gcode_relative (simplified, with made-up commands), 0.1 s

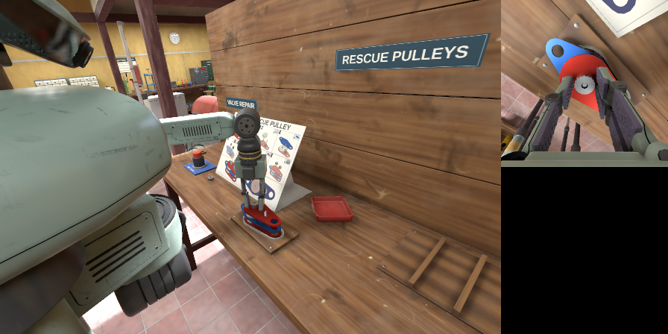R 573 34 81, 0 0 -100, 43 -90 0, 32. Base. Camera 123 -324 467, 71 57 -42, 59 -80 -8

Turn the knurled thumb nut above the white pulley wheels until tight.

G91 G1 X0.0 Y0.0 Z0.0 A-0.1 B0.1 C11.8 S31.6
